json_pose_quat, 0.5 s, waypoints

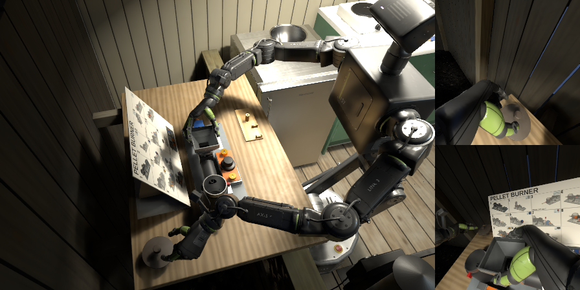R 608 -16 195, -10 78 -61, 99 10 -3, 82, tips 14 -1 124, 21 96 126, 4 97 125, -12 92 121, -28 96 107. L 756 326 110, 72 -26 -65, -33 -94 2, 35, tips 15 -12 124, 15 -81 125, 6 -44 74, -10 -40 66, -21 -39 60. Base. Camera 651 668 970, -8 -63 -77, -99 14 0
{"right": {"position": [0.608, -0.016, 0.195], "rotation": [0.334, -0.607, -0.663, -0.285], "gripper": 0.082, "thumb": [0.014, -0.001, 0.124], "index": [0.021, 0.096, 0.126], "middle": [0.004, 0.097, 0.125], "ring": [-0.012, 0.092, 0.121], "little": [-0.028, 0.096, 0.107]}, "left": {"position": [0.756, 0.326, 0.110], "rotation": [0.078, 0.895, -0.151, 0.413], "gripper": 0.035, "thumb": [0.015, -0.012, 0.124], "index": [0.015, -0.081, 0.125], "middle": [0.006, -0.044, 0.074], "ring": [-0.010, -0.040, 0.066], "little": [-0.021, -0.039, 0.060]}, "base": [0.000, 0.000, 0.000]}

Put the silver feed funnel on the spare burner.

{"right": {"position": [0.608, -0.016, 0.182], "rotation": [0.337, -0.605, -0.661, -0.288], "gripper": 0.067, "thumb": [0.017, 0.030, 0.123], "index": [0.021, 0.078, 0.127], "middle": [0.004, 0.087, 0.125], "ring": [-0.012, 0.088, 0.122], "little": [-0.028, 0.097, 0.106]}, "left": {"middle": [0.007, -0.043, 0.073], "ring": [-0.010, -0.041, 0.066]}}
